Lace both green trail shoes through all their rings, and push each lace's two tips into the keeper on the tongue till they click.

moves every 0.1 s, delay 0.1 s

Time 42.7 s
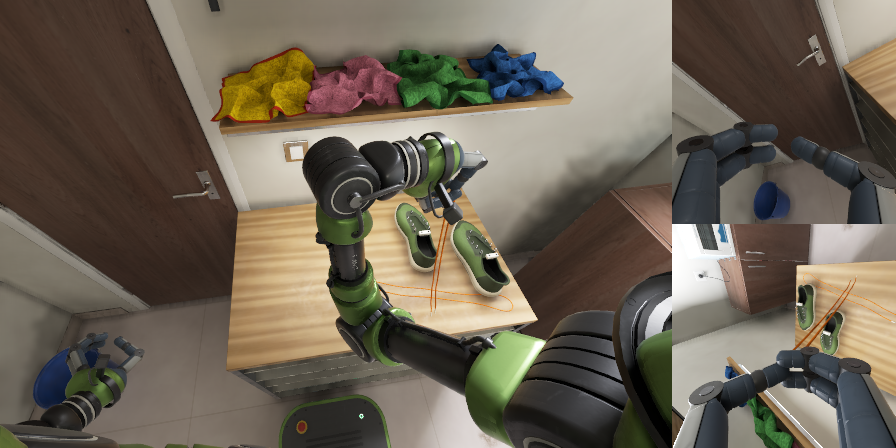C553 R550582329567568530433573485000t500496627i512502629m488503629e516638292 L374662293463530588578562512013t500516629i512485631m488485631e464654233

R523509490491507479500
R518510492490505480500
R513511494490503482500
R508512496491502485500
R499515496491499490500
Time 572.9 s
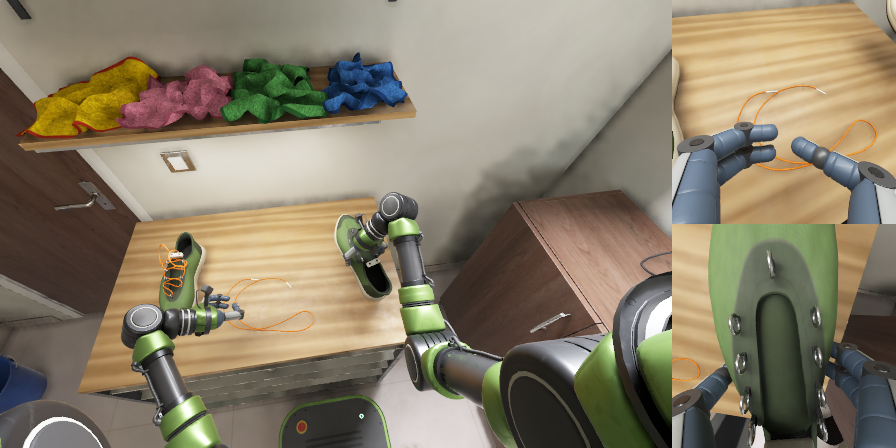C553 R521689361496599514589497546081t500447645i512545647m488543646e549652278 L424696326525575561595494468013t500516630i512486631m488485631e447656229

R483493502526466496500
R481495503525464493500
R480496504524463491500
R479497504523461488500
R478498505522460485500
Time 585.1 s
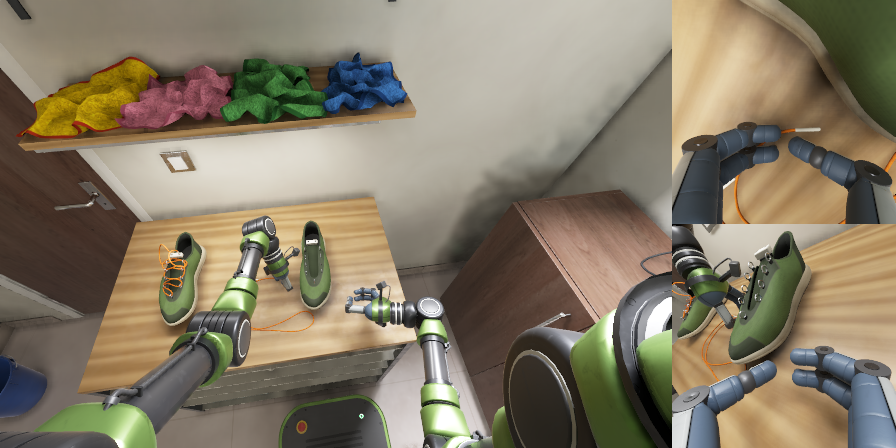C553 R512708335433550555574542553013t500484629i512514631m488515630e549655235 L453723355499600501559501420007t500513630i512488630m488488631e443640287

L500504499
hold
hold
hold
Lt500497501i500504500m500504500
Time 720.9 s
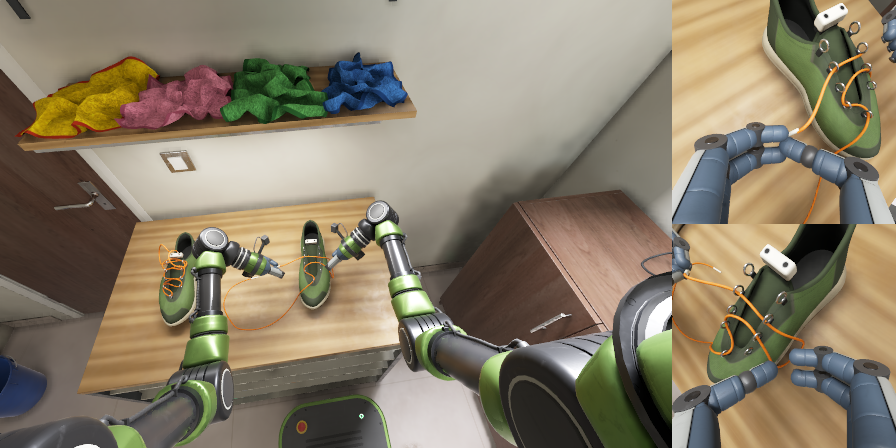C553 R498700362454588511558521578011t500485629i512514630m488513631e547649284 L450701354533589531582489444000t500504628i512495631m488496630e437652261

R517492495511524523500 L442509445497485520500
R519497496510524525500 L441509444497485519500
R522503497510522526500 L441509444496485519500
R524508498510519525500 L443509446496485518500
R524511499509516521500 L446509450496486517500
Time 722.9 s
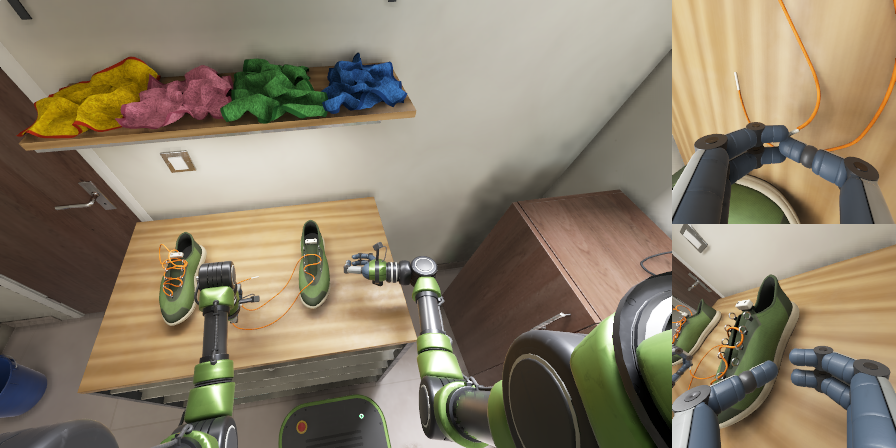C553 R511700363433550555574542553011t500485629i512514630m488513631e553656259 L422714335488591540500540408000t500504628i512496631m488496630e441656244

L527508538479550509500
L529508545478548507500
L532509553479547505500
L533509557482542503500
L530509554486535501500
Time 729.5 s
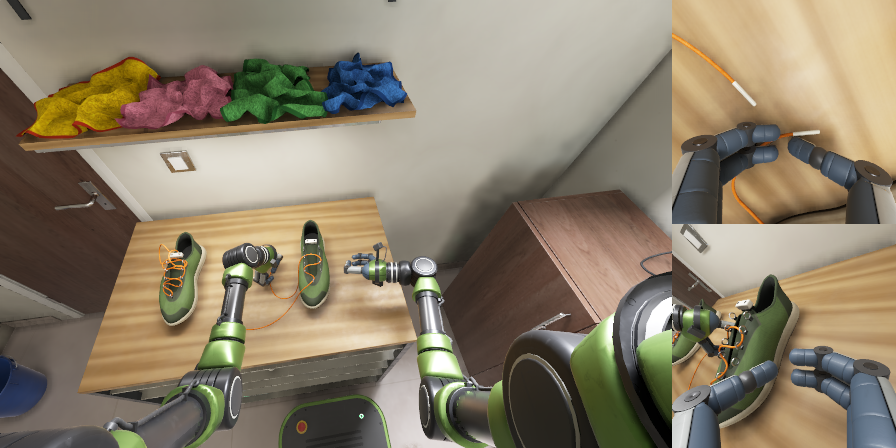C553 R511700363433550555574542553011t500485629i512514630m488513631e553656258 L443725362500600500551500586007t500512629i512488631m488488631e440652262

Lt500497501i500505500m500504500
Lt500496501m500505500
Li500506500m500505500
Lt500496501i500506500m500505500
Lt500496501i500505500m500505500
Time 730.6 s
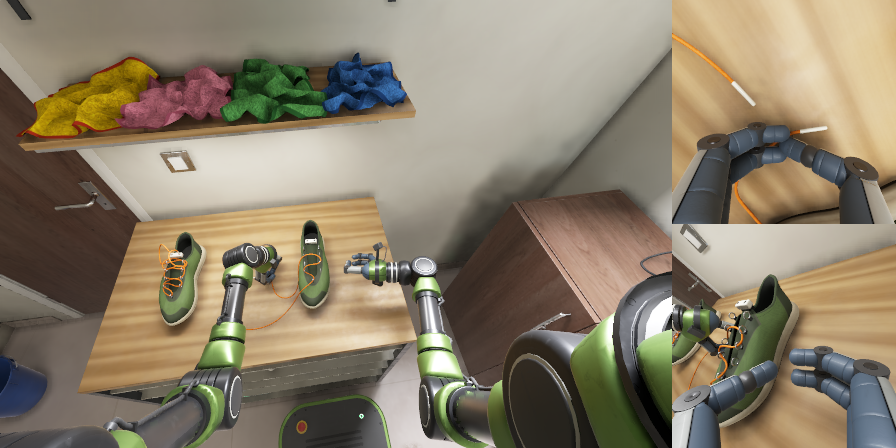C553 R511700363433550555574542553011t500485629i512514630m488513631e553656258 L443725362500600500551500586000t500504628i512497631m488497631e440652262

hold
hold
hold
hold
hold
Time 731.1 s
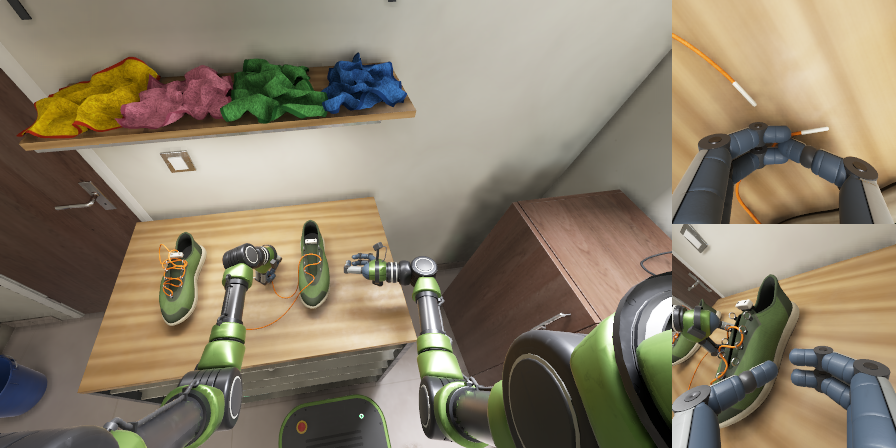C553 R511700363433550555574542553011t500485629i512514630m488513631e553656259 L443725362500600500551500586000t500503628i512498630m488499630e440652262

hold
hold
hold
hold
L500497499
L500491499
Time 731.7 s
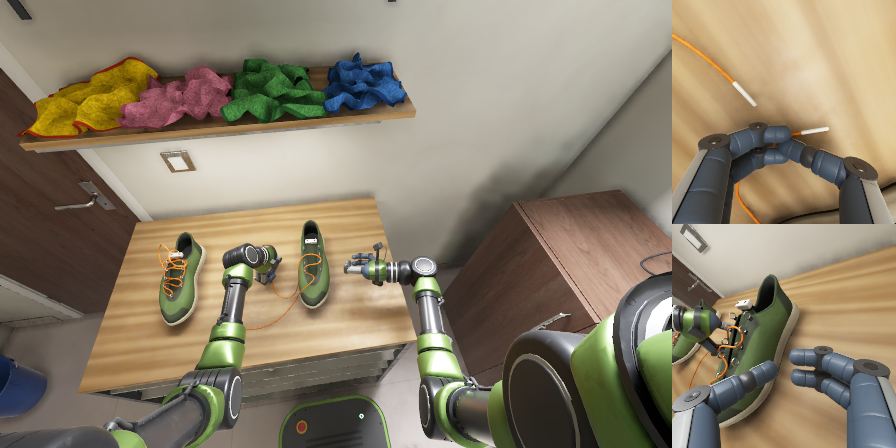C553 R511700363433550555574542553011t500485629i512514630m488513631e553656259 L443725362500600500551500586000t500503628i512498630m488499630e440652262

L500481499501504499500
L501469499503508499500
L501454498505516499500
L502440498507523499500
L504429499509529499500
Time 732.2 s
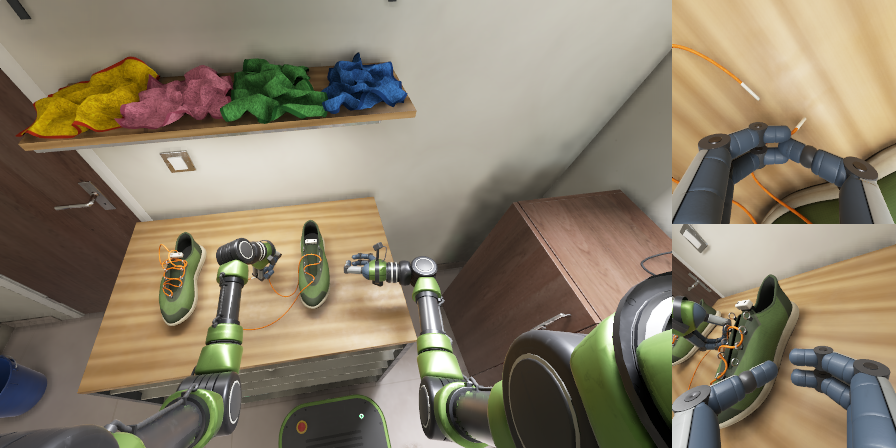C553 R511700362433550555574542553011t500485629i512514630m488513631e553656258 L443714362501600504560497580000t500503628i512498631m488499630e440652260

L506426499510533500500
L512433499512537501500
L520445500514541503500
L528462502516544504500
L534476503516545506500
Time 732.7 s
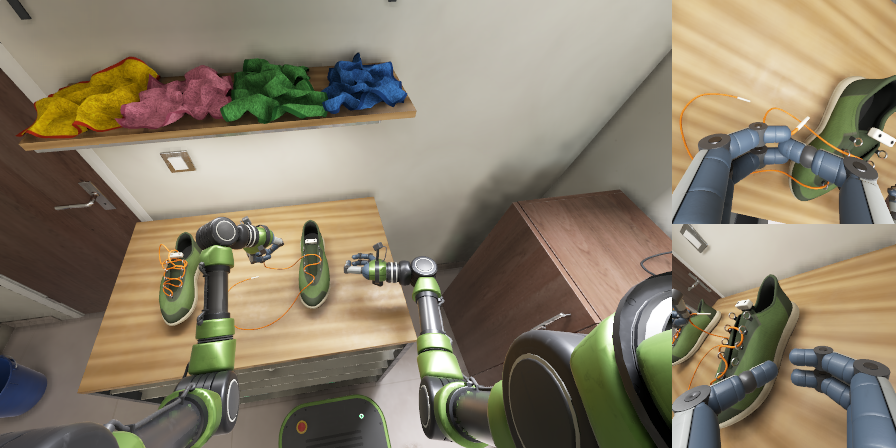C553 R511700363433550555574542553011t500485629i512514630m488513631e553656258 L448688363505598519591488540000t500503628i512498631m488499630e440652260

L538488504517545507500
L541496504516542508500
L544502506514535508500
L544505509511527507500
L540508510507516504500
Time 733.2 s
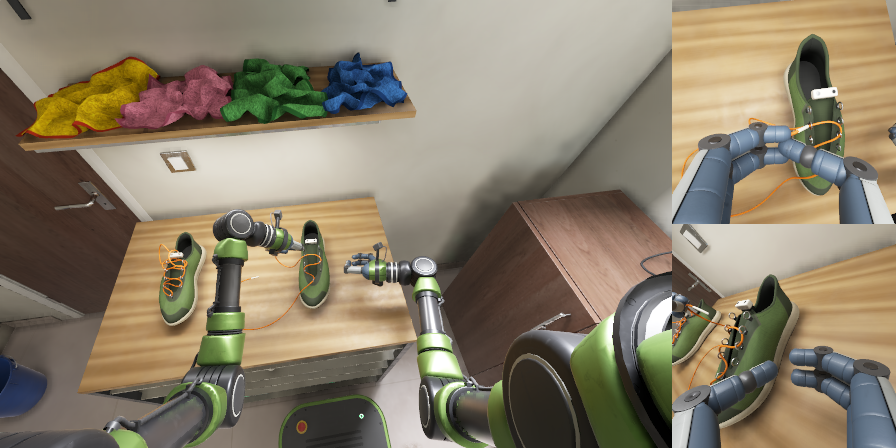C553 R511700363433550555574542553011t500485629i512514630m488513631e553656258 L464684365510593536598496482000t500503628i512498631m488499630e442652263

L534509509504508502500
L522507506
L511503503501501500500
hold
L501499499
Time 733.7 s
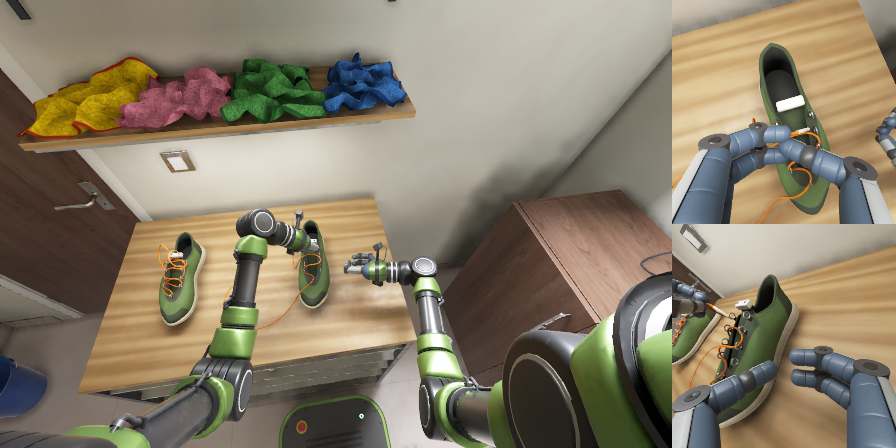C553 R511700362433550555574542553011t500485629i512514630m488513631e553656258 L474687368511591539596500472000t500503628i512498630m488499630e445650266

hold
hold
hold
hold
hold
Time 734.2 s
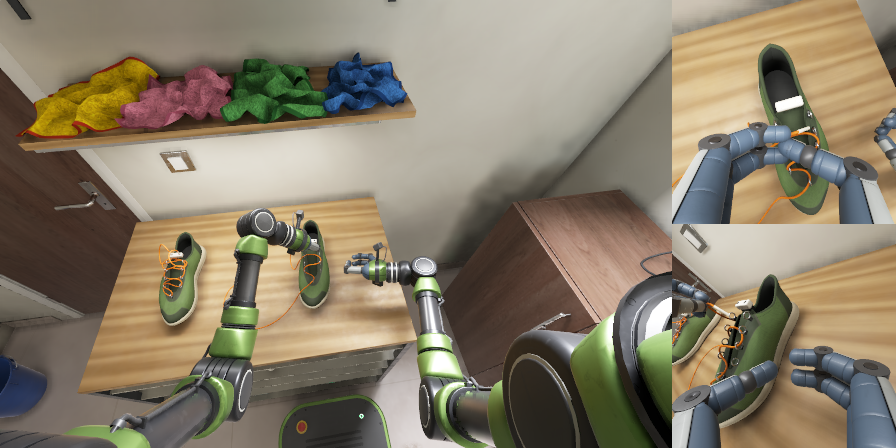C553 R511700362433550555574542553011t500485629i512514630m488513631e553656258 L475687368512591539596500472000t500503628i512498630m488499630e445650266

hold
hold
hold
hold
hold
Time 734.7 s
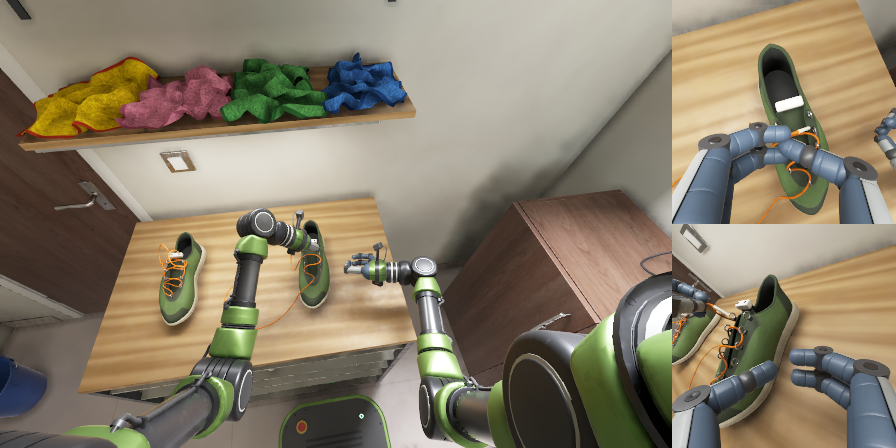C553 R511700362433550555574542553011t500485629i512514630m488513631e553656258 L474687368512591539596500472000t500503628i512498631m488499630e445650266

hold
hold
hold
hold
hold
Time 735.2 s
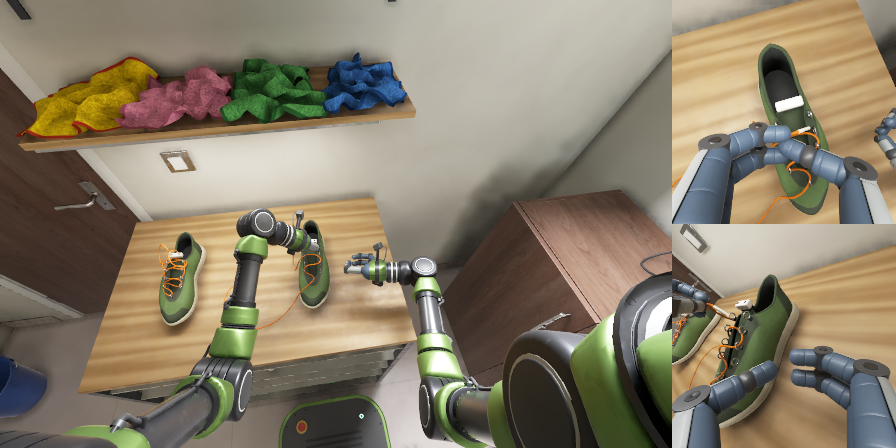C553 R511700362433550555574542553011t500485629i512514630m488513631e553656258 L474687368512591539596500472000t500503628i512498630m488499630e445650266

hold
hold
hold
hold
L499499499501500494500
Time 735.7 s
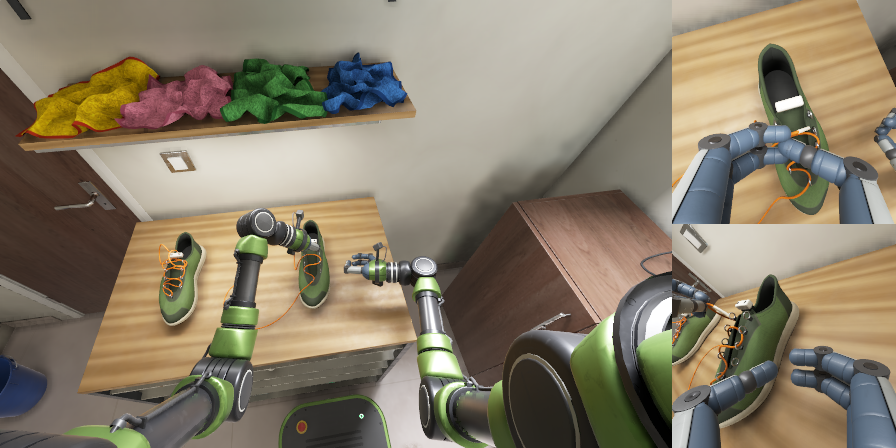C553 R511700362433550555574542553011t500485629i512514630m488513631e553656258 L474687368512591539596500472000t500503628i512498630m488499630e445650266

L499499499501500488500
L498499498502500481500
L497498497503500477500
L497498497503500476500
L498498498502500479500
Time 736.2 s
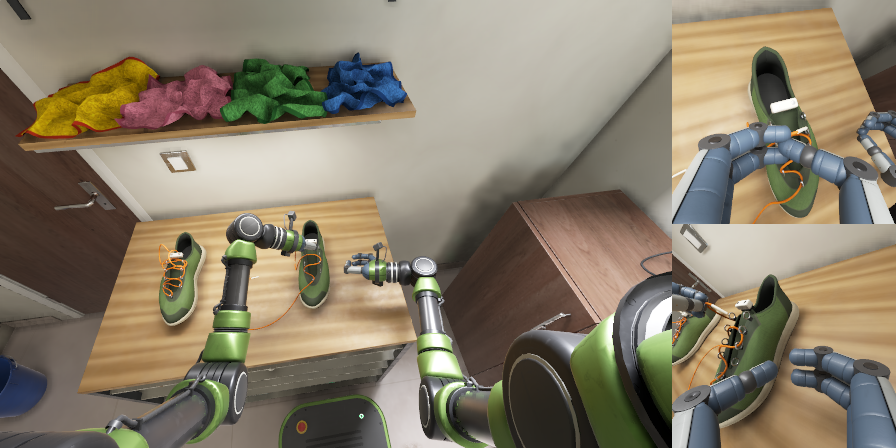C553 R511700362433550555574542553011t500485629i512514630m488513631e553656258 L474687368530586541594481471000t500503628i512498630m488499630e443651265

L499498499501500486500
L500499499501500492500
hold
hold
hold
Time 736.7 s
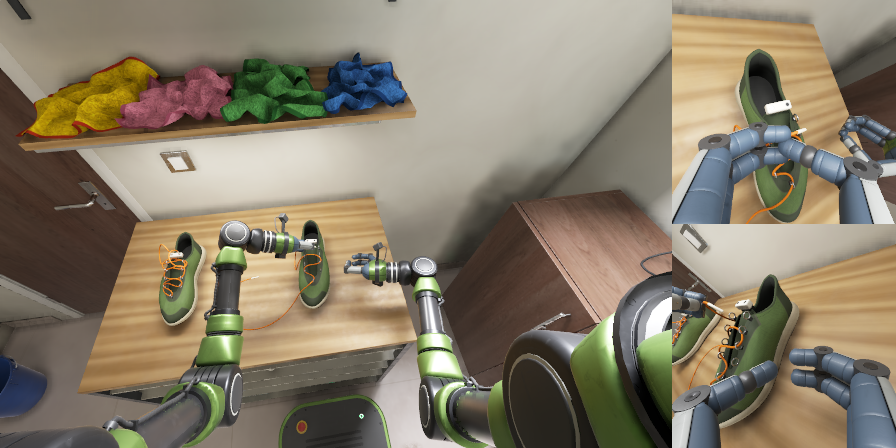C553 R511700362433550555574542553011t500485629i512514630m488513631e553656258 L475686368544579542590466471000t500503628i512498630m488499630e441652263

hold
hold
hold
hold
hold
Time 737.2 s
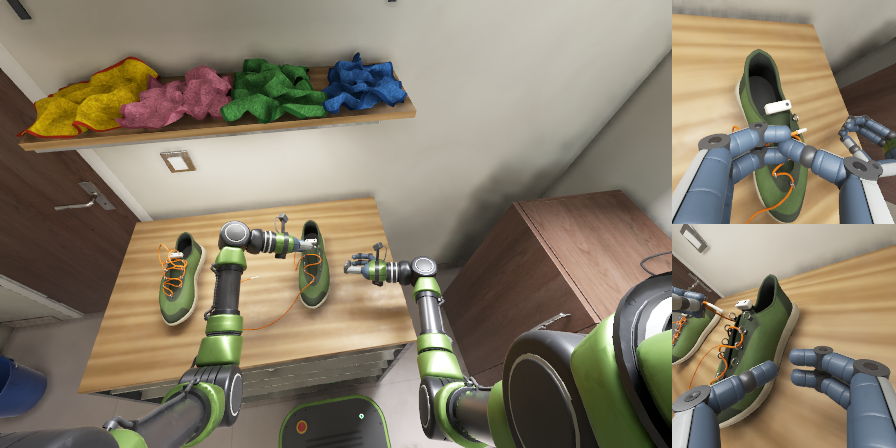C553 R511700362433550555574542553011t500485629i512514630m488513631e553656258 L475686368544579542590466471000t500503628i512498630m488499630e441652263

hold
hold
hold
hold
hold
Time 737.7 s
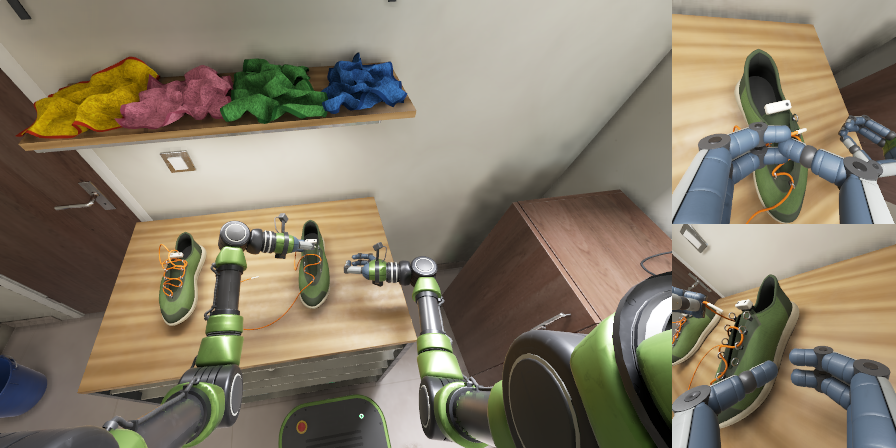C553 R511700362433550555574542553011t500485629i512514630m488513631e553656258 L475686368544579542590466471000t500503628i512498630m488499630e441652263

hold
L500501499500496501500
L500502499499492501500
L501503499499489502500
L501504499499488502500
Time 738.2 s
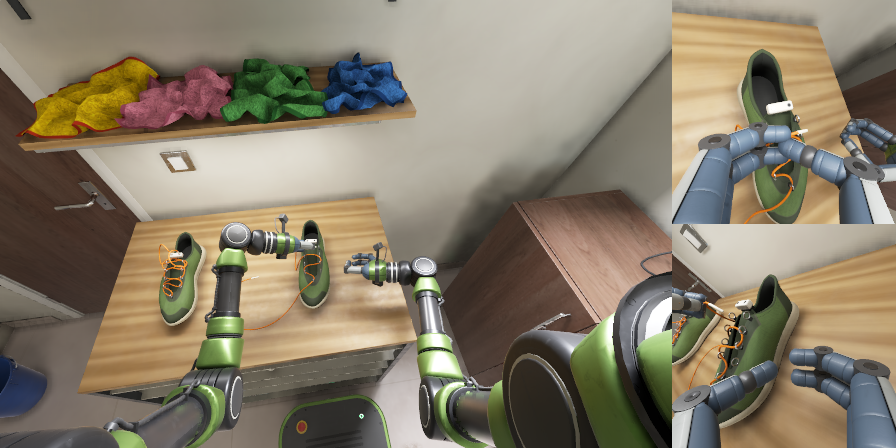C553 R511700362433550555574542553011t500485629i512514630m488513631e553656258 L475687368541580544591467476000t500503628i512498630m488499630e441652262

L502504499500487502500
L501504499500487501500
L501504499500486501500
L501504499501487501500
L501504499501487501500
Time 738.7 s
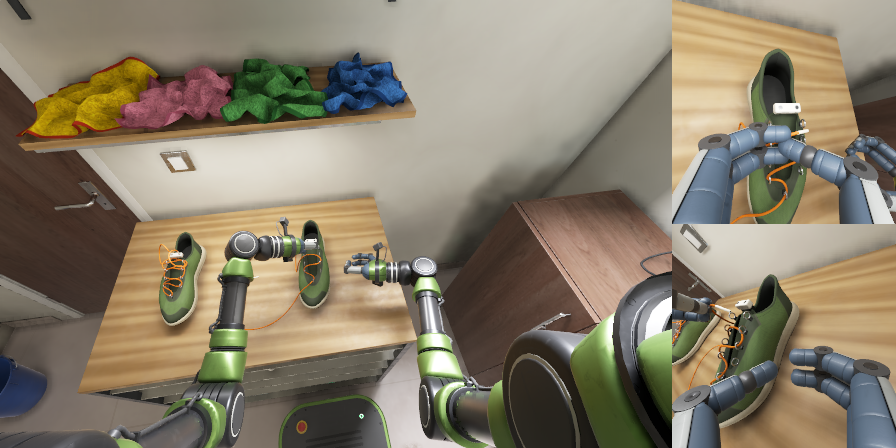C553 R511700363433550555574542553011t500485629i512514630m488513631e553656258 L475689369530581550595469493000t500503628i512498630m488499630e442654256

L501505499501488501500
L503506499501491500500
L503507500
L502506500501497500500
hold
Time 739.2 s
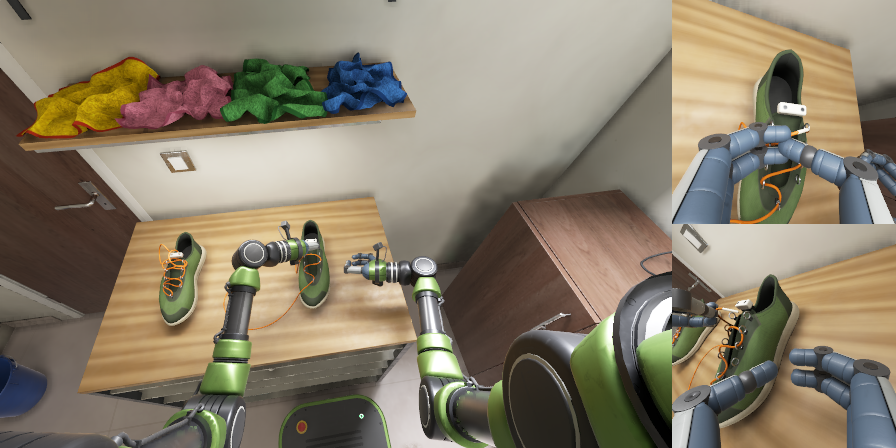C553 R511700363433550555574542553011t500485629i512514630m488513631e553656258 L475691369523581554595469505000t500503628i512498630m488499630e443655252

L501501499
hold
hold
hold
hold
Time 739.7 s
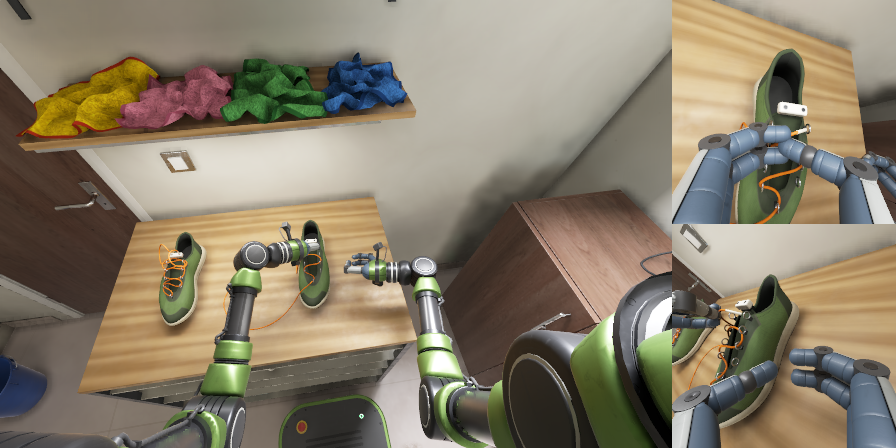C553 R511700363433550555574542553011t500485629i512514630m488513631e553656258 L476692369522581555595470506000t500503628i512498630m488499630e443655251

L501501499
L502503500
L504504501
L505504501
L505504501
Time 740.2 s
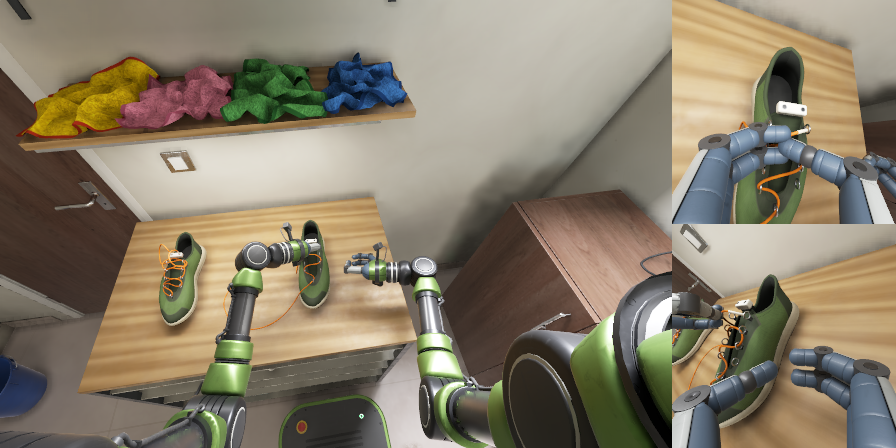C553 R511700363433550555574542553011t500485629i512514630m488513631e553656258 L477693369522581555595469506000t500503628i512498630m488499630e443655251

L505503500
hold
hold
hold
hold
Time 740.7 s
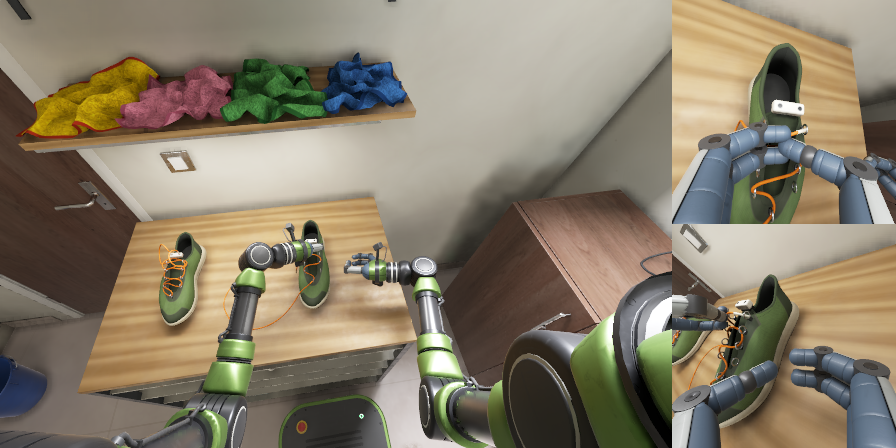C553 R511700363433550555574542553011t500485629i512514630m488513631e553656258 L478694370522581555595470506000t500503628i512498630m488499630e444654252

L501500500499500501500
L501501501498500503500
L502500501497500505500
L501500500497500507500
L502500500497501508500t500493496i500507496m500505497
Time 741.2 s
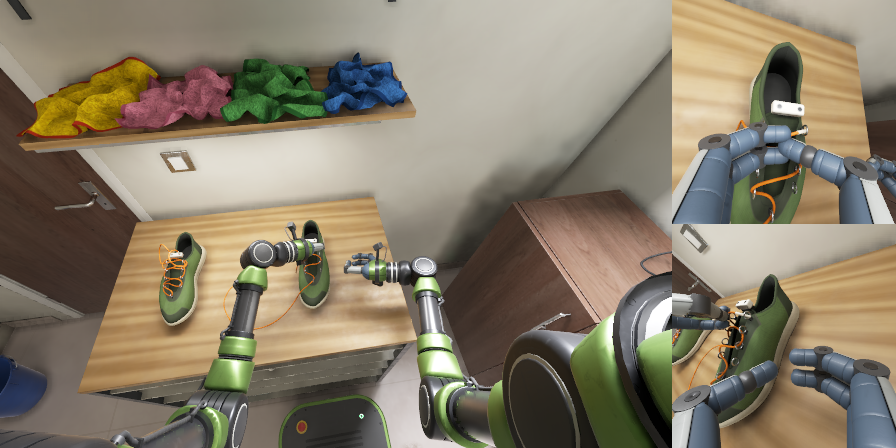C553 R511700363433550555574542553011t500485629i512514630m488513631e553656258 L479694370520583553596473507000t500503628i512498630m488499630e444654253

L501500500496501508500t500495497i500506497m500504498
L501500500496501508500
L501500501496501509500
L501500500496500509500t500494496
L501500500496500509500m500505497
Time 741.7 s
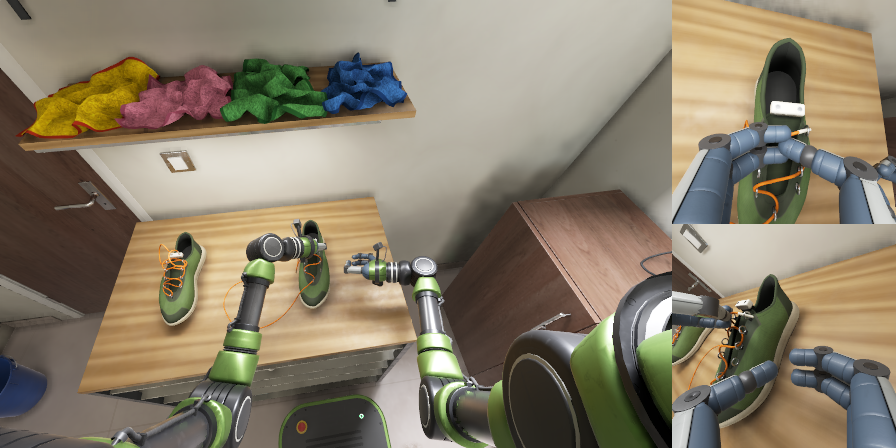C553 R511700363433550555574542553011t500485629i512514630m488513631e553656258 L479695370510587548599485506000t500504628i512498631m488498630e445653256

L501499500496500509500t500493496i500507496
L502499500495501509500
L502500501495501509500
L502500501495501508500t500493495m500505496
L502500501496500508500m500506496
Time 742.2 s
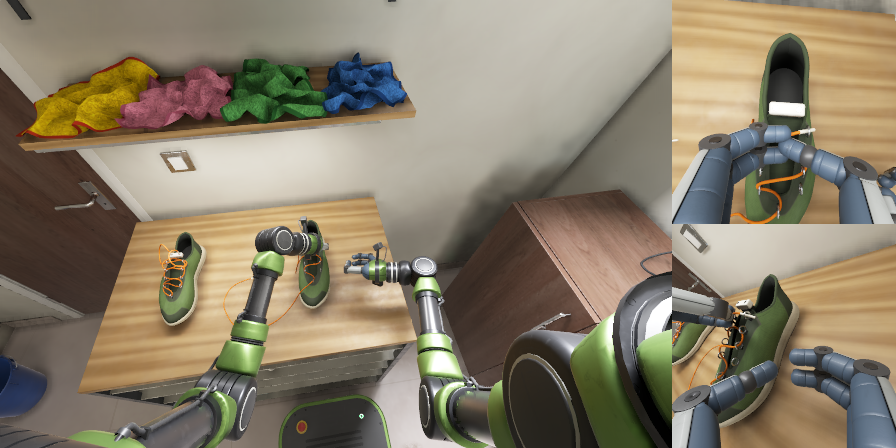C553 R511700363433550555574542553011t500485629i512514630m488513631e553656258 L479695371499591542600498506000t500504628i512498631m488498630e447652261

L502500500496500509500t500492495
L503500500496500509500i500508495
L504499500496501509500
L504500500496501509500
L504500501496501509500t500492494
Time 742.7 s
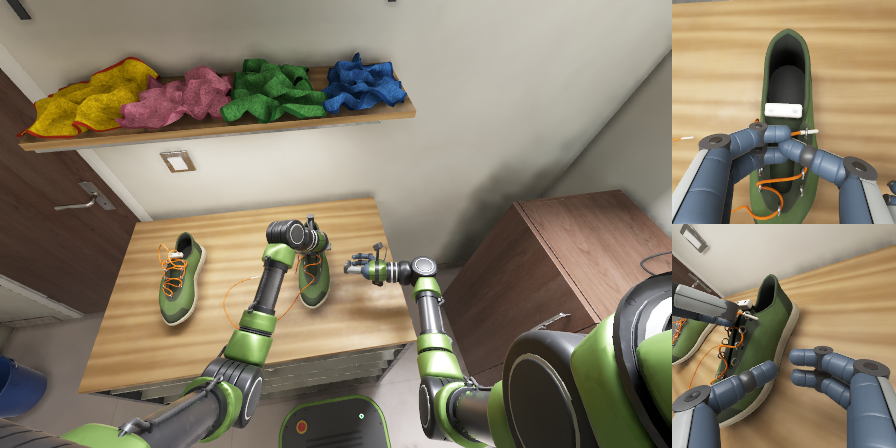C553 R511700362433550555574542553011t500485629i512514630m488513631e553656258 L480696371488592537599511506000t500503628i512498631m488499630e449651265

L504500501495500509500t500491494m500507496
L503500501496500508500i500509495
L503499500497500506500
Li500509494m500507495
Lt500490493
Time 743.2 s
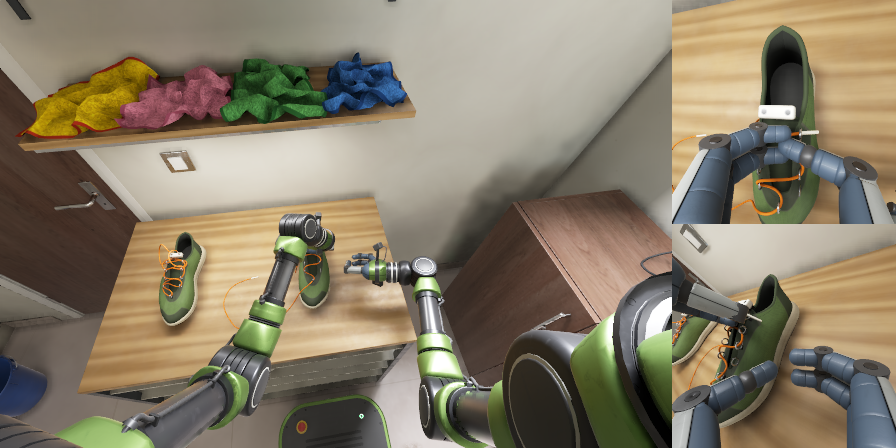C553 R511700362433550555574542553011t500485629i512514630m488513631e553656258 L481696372478592532598522504000t500503628i512498631m488499630e453649270

hold
Li500510494
hold
hold
hold
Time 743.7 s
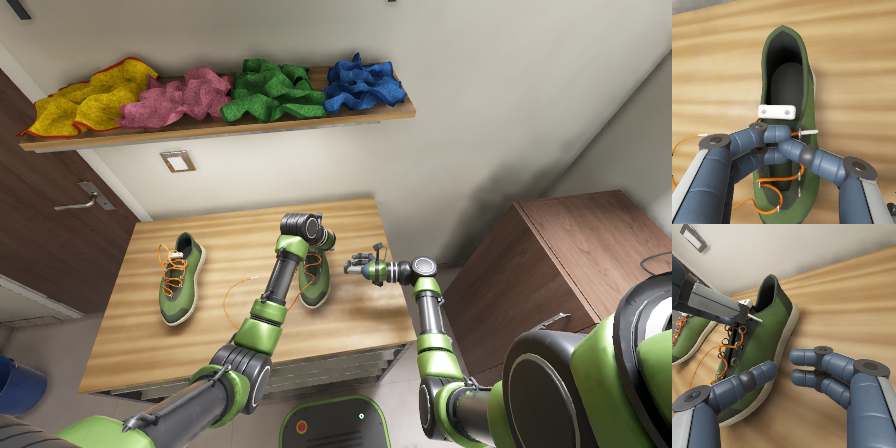C553 R511700362433550555574542553011t500485629i512514630m488513631e553656258 L482696372478592532597522504000t500503628i512498631m488499630e453648270

L499499499
hold
hold
hold
hold
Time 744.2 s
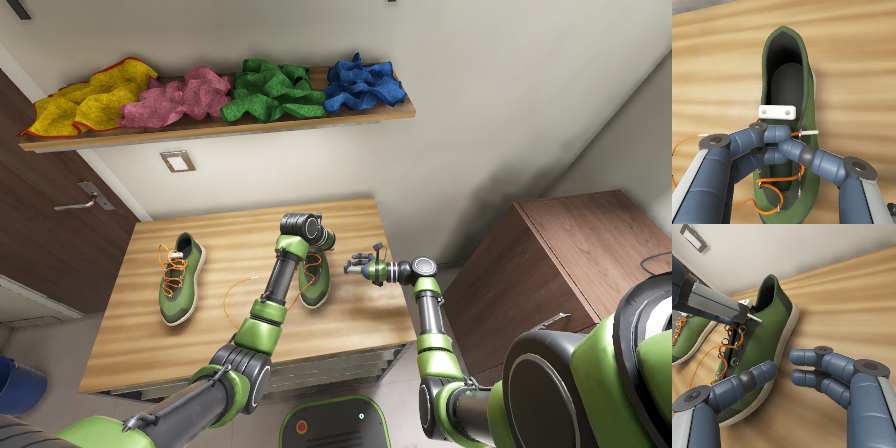C553 R511700362433550555574542553011t500485629i512514630m488513631e553656258 L481696372478592532597522504000t500503628i512498631m488499630e453648270

L499499498t500491494i500508495m500506496
L498499498t500498497i500502497m500500498
L498498497t500505500i500495499m500494500
R499499499 L498497497t500508502i500492500m500492501
R496498502498497499500 L498493497
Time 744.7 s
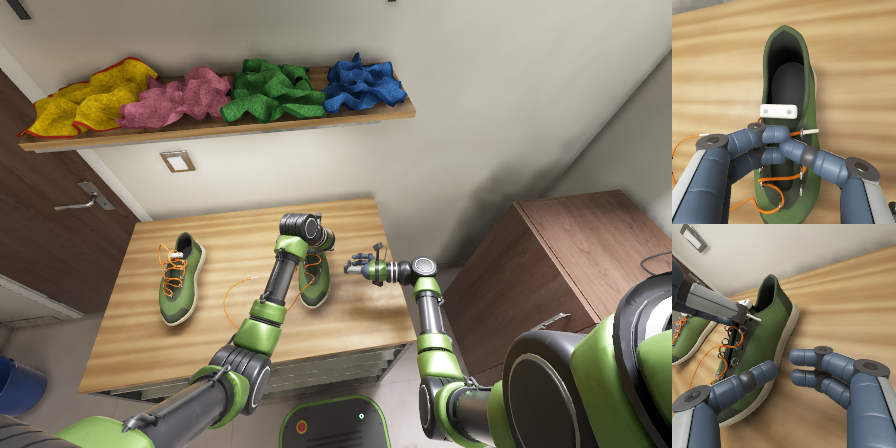C553 R511700362433550555574542553011t500485629i512514630m488513631e553656258 L481696371478592532597522504000t500506628i512496630m488496630e453648270

R492496506495493497500 L497489498
R486494512492487495500 L495486498t500501500m500498500
R482493516490483494500 L491484498
R479492519489480494500 L484484499
R477492520488478495500 L478485499
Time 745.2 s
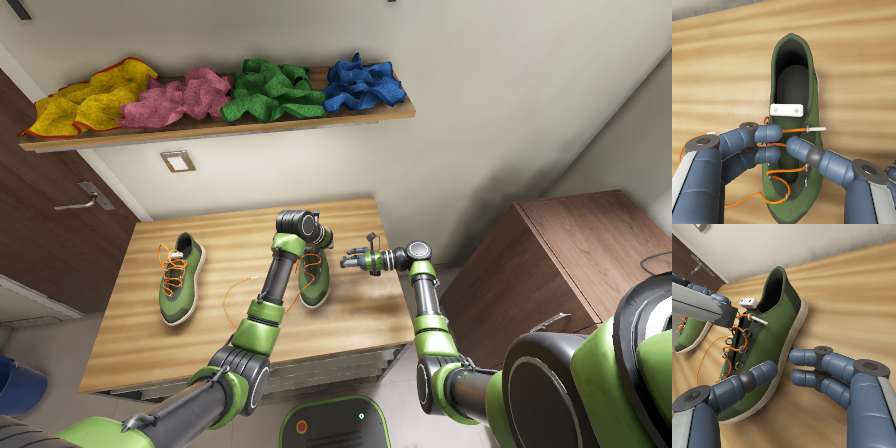C553 R506699366429557541568543559011t500485629i512514630m488513631e553654268 L479691371478592532597522504003t500511629i512490631m488490631e452649270

R475492520488477497500 L481489499
R475492518489479498500
R474495511492484499500
R476499505495490499500
R482501500
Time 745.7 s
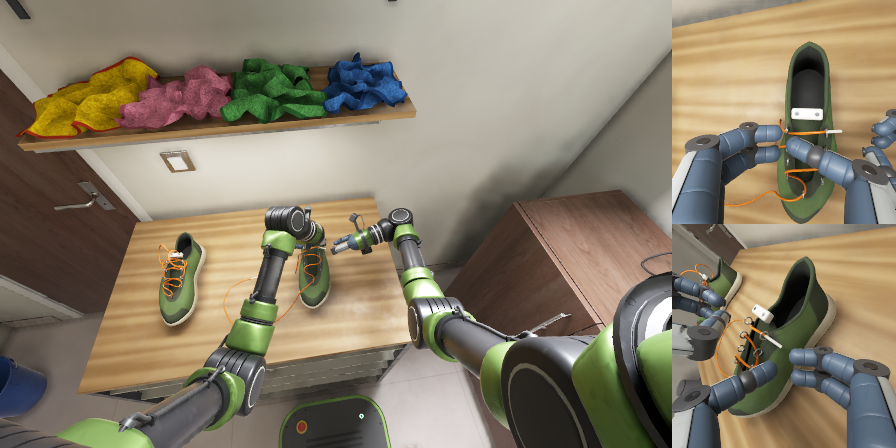C553 R496697373423563511552550569011t500485629i512514630m488513631e551645294 L474688371478592532597522504003t500511629i512490631m488490631e451649269

hold
hold
hold
hold
hold
R497501500500500496500 L492499495t500504500i500497500m500497500
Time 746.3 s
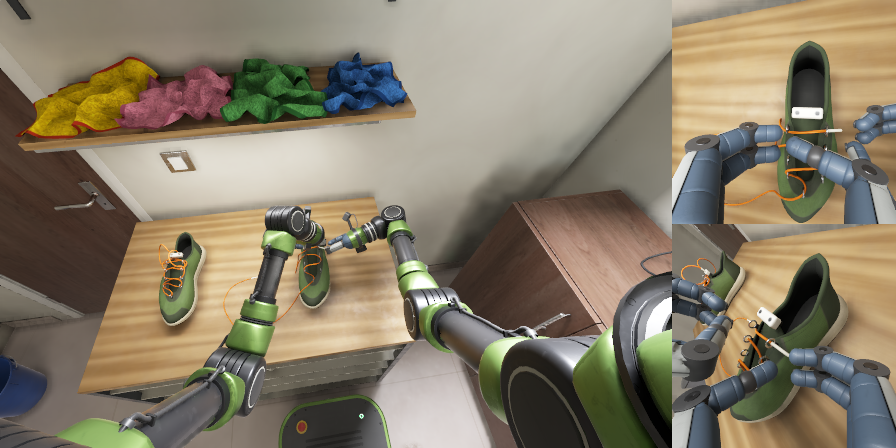C553 R493697373424564508550551570011t500485629i512514630m488513631e549643299 L474688371478592532597522504003t500511629i512490631m488490631e451649269

R495502499501500492500 L484498489
R493502499502500489500 L473497482t500503500
R492503498502500488500 L466496477
R492503499501500490500 L461497475
R492504499501501492500 L460497474
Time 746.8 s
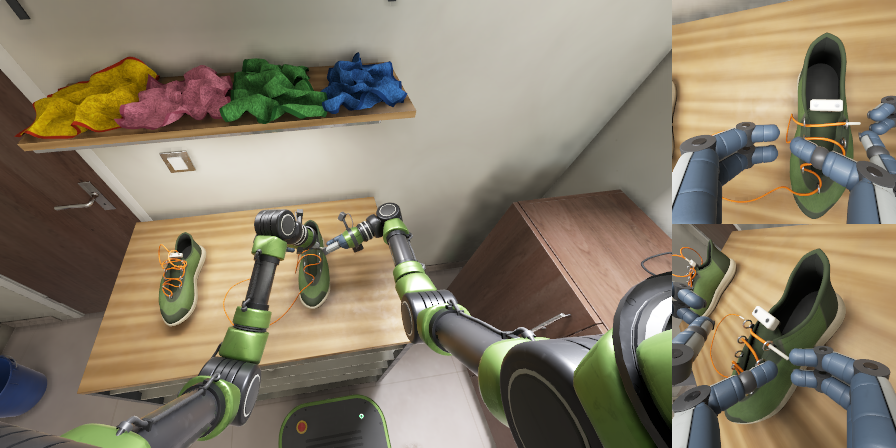C553 R491698373430571509555545571011t500485629i512514630m488513631e547643297 L467687366478592532597522504010t500514629i512487631m488487631e448651264

R494505500 L465497477
R495505500501500497500 L472498481
L482498488
hold
R500500499
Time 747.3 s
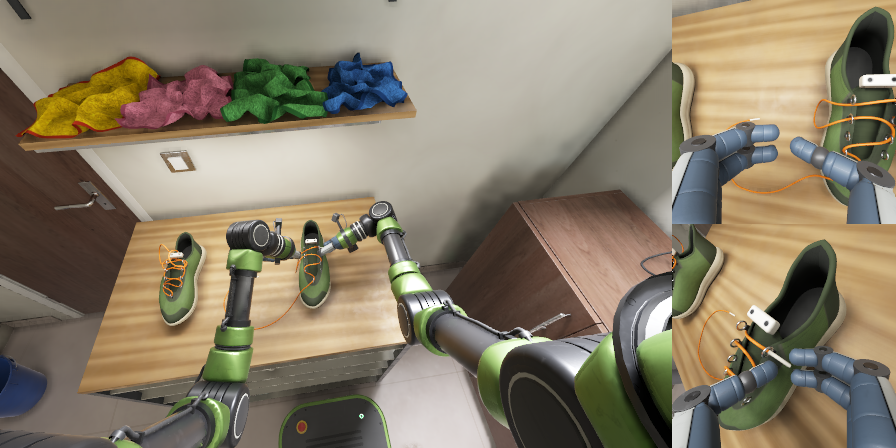C553 R489701373436576510558540571011t500485629i512514630m488513631e546643297 L454686358478592532597522504010t500515629i512487631m488487631e444653256

hold
hold
Rt500504500i500496500m500496500
Rm500495500
Rt500504500i500495500m500495500
Rt500505500i500495500m500495500
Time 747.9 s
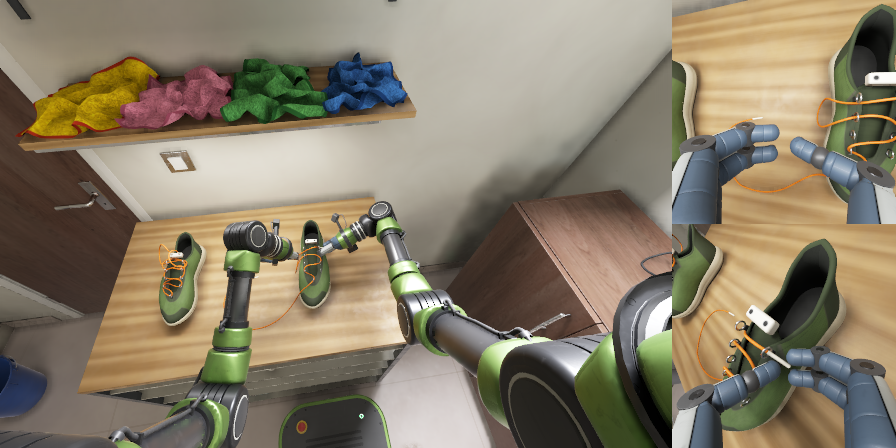C553 R489701373436576510558540571005t500489629i512511630m488510631e546643297 L453686358478592532597522504010t500515629i512487631m488487631e444654256

Ri500495500m500495500
Rt500505500i500496500
Rt500502499i500498499m500498499
Rt500506496i500495497m500495497
Rt500503498i500498498m500497498
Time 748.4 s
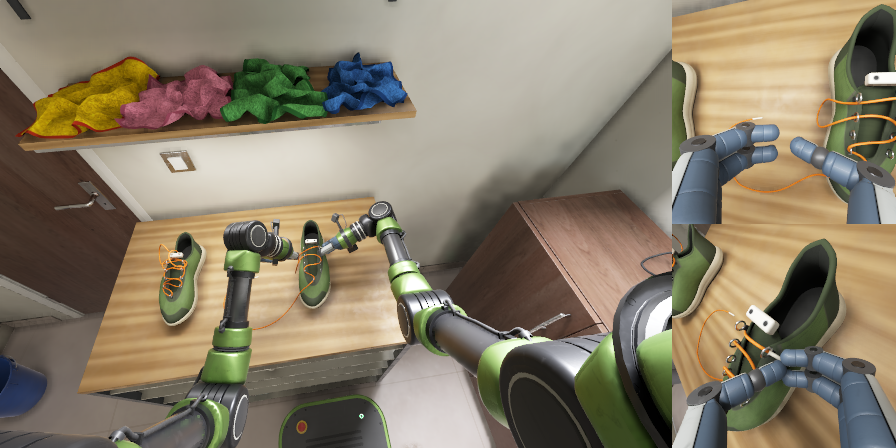C553 R489701373436576510558540571000t500494629i512505630m488505630e546643297 L453686358478592532597522504010t500515629i512487631m488487631e444653256

Rt500502499i500498499m500498499
hold
hold
hold
hold
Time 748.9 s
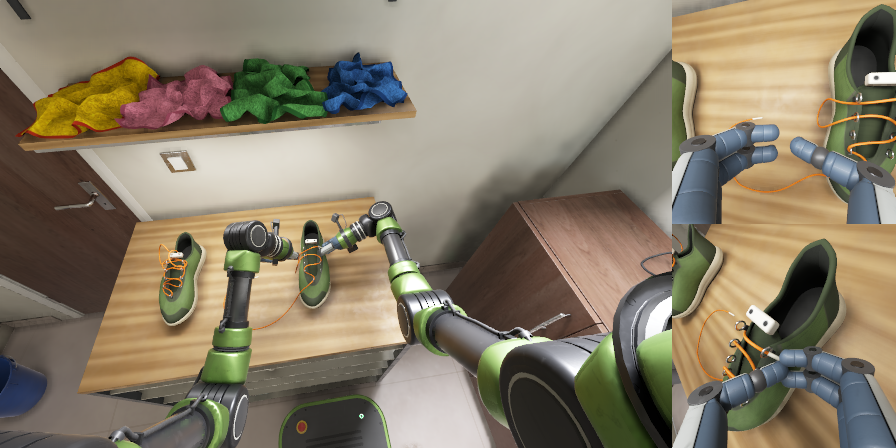C553 R489701373436576510558540571000t500495628i512505630m488504630e546643297 L453686358478592532597522504010t500515629i512487631m488487631e444653256

hold
hold
hold
R504498499
R509497499
R517495498
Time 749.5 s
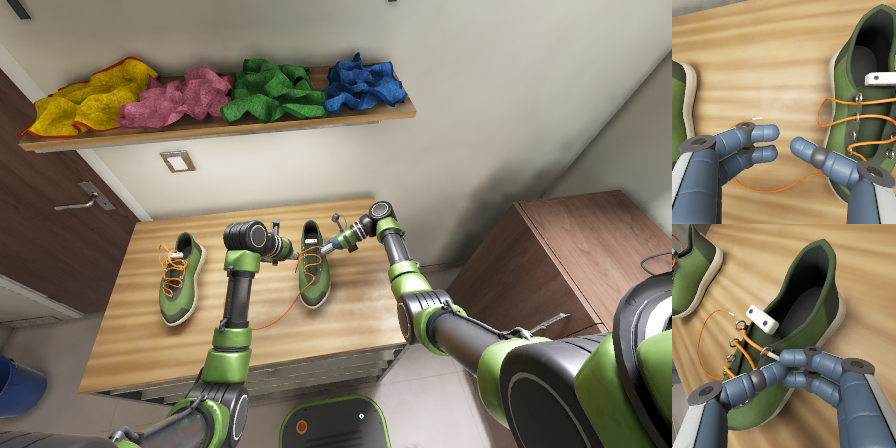C553 R490701373436576510558540571000t500495628i512505630m488504630e546643297 L453686358478592532597522504010t500515629i512487631m488487631e444654256

R524494497
R527493496
R526494496
R518495497
R510497498
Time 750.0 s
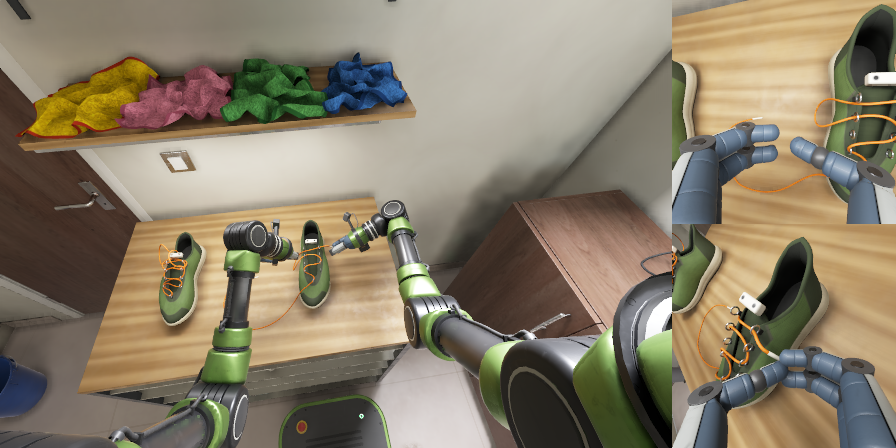C553 R499699373436576510558540571000t500495628i512505630m488504630e549645295 L453686358478592532597522504010t500515629i512487631m488487631e444654256

hold
hold
hold
hold
R510502498501500495500
R523504497503500489500
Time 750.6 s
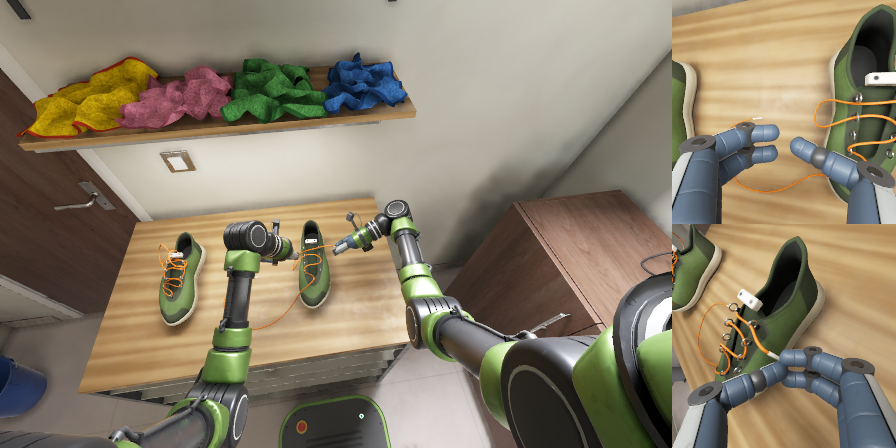C553 R501698372436576510558540571000t500495628i512505630m488504630e550645295 L453686358478592532597522504010t500515629i512487631m488487631e444653256

R542509495505501481500
R558513493508501474500
R571516491510502467500
R579518490512502463500
R580518490511501463500
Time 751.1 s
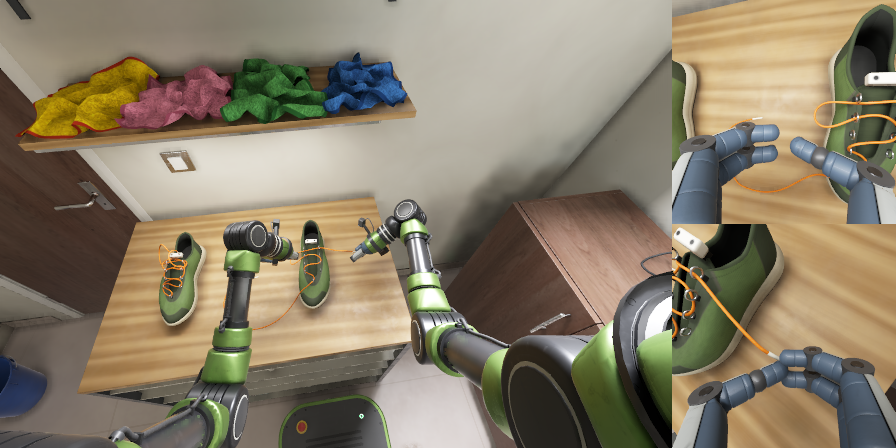C553 R521704371463591518568513572000t500495628i512505630m488504630e552648288 L453686358478592532597522504010t500515629i512487631m488487631e444654256

R576517491508501465500
R563514493504501471500
R547511497501500478500
R524511505498500486500
R503512514495500494500
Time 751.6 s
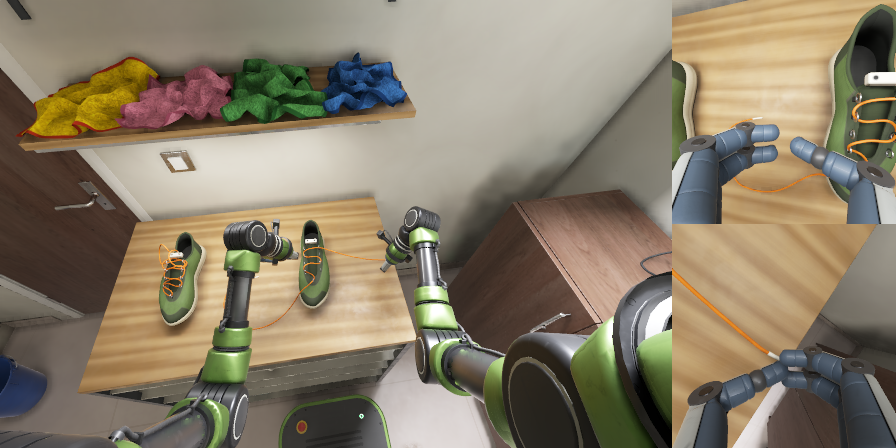C553 R548710369502596526566479572000t500495628i512505630m488504630e554651280 L453686358478592532597522504010t500515629i512487631m488487631e444653256

R487516525491500499500
R477519533488500502500
R475520535488500503500
R476519532489500503500
R481518523492500503500
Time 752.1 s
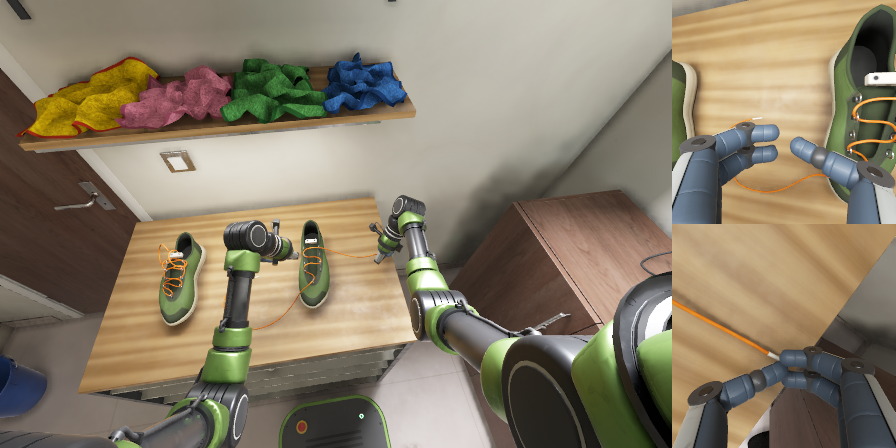C553 R543718380503599513566488574000t500495628i512505630m488504630e553643298 L453686358478592532597522504010t500515629i512487631m488487631e444653256

R488518513495500502500
R494514504
hold
L500499498
hold
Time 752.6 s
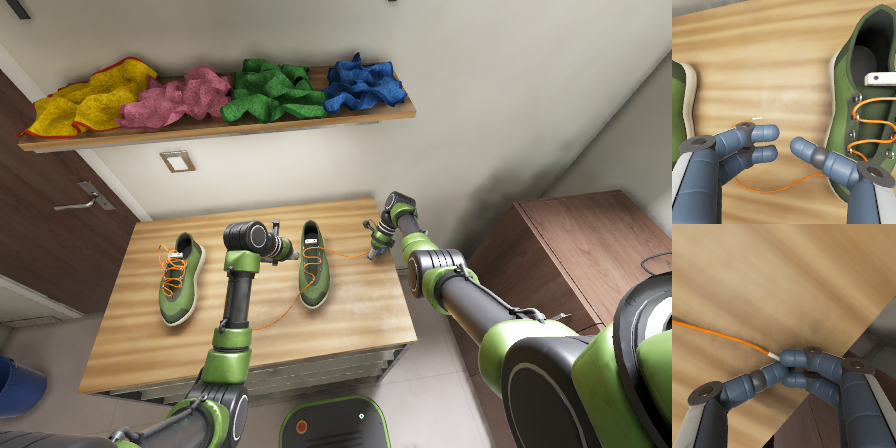C553 R539724384501600507566494575000t500495628i512505630m488504630e551630315 L453686358478592532597522504010t500515629i512487631m488487631e444654256

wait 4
R500499498
hold
L499500499t500501500i500498500m500498500
Rt500499500i500500499m500501500 L493504498498501499500
Rt500494501i500505500m500506501 L485509498496502498500i500499500
Rt500490502i500509501m500510501 L472518497492503496500
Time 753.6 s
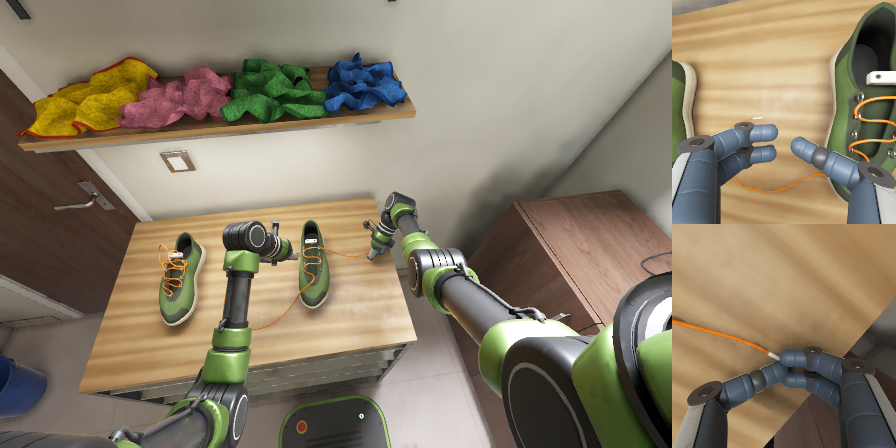C553 R539724384501600507566494574000t500495628i512505630m488505630e551630315 L452687358478593531598522503012t500515629i512486631m488486631e444654256

Rt500491502i500509501m500509501 L460527496489504494500
R499494498t500492501 L447535495486506492500
R499488498t500493501 L438541494484507490500
R496482493502501503500t500496501 L436542493484508490500
R492478486505504508500t500500501 L440540493485507490500
